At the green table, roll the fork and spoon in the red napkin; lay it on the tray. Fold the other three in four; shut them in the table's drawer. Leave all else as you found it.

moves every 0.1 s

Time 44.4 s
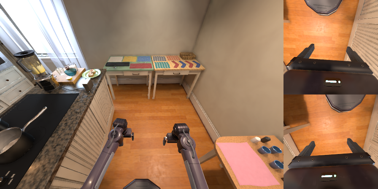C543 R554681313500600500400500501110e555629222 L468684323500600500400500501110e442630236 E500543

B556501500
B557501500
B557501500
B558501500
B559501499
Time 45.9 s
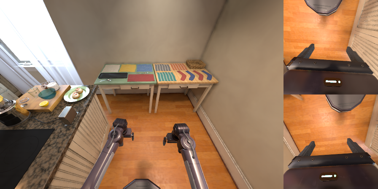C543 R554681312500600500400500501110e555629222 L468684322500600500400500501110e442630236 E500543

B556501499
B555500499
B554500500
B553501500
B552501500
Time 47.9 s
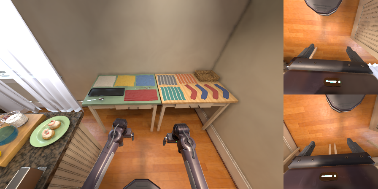C543 R554681312500600500400500501110e555629221 L468684322500600500400500501110e442630235 E500543

B518500500
B515500500
B512500500
B509500500
B507500500
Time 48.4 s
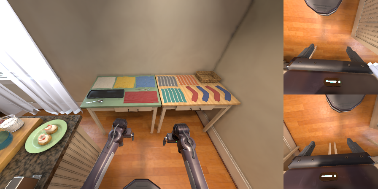C543 R554681312500600500400500501110e555629221 L468684322500600500400500501110e442630235 E500543

B504500500
hold
hold
hold
B502500500
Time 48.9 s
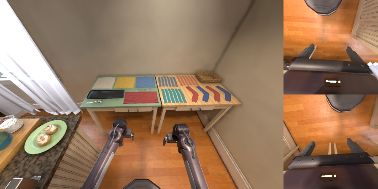C543 R554681312500600500400500501110e555629222 L468684322500600500400500501110e442630236 E500543

B506501500
B511503500
B516505500
B522506501
B527507501
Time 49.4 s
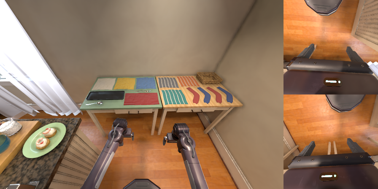C543 R554681313500600500400500501110e554629224 L467684323500600500400500501110e442630238 E500543

B532508501
B536510501
B539511501
B543511501
B546512501
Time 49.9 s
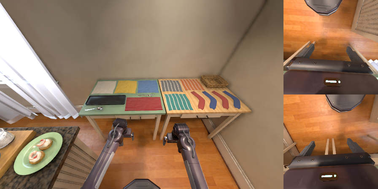C543 R554681313500600500400500501110e555629222 L468684323500600500400500501110e442630236 E500543

B550513501
B552514501
B554515501
B555515501
B556515502
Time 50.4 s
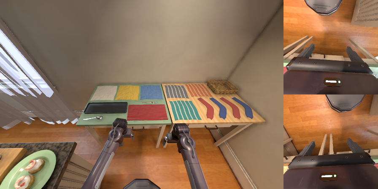C543 R554681312500600500400500501110e555629222 L468684323500600500400500501110e442630236 E500543

B556515502
B557515501
B556515501
B555515501
B553514501
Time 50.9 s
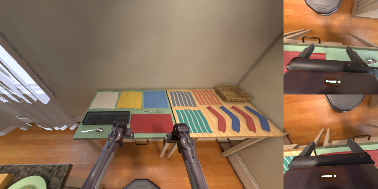C543 R554681312500600500400500501110e554629221 L468684322500600500400500501110e442630235 E500543

B551513501
B548513502
B545512501
B542511501
B538510501
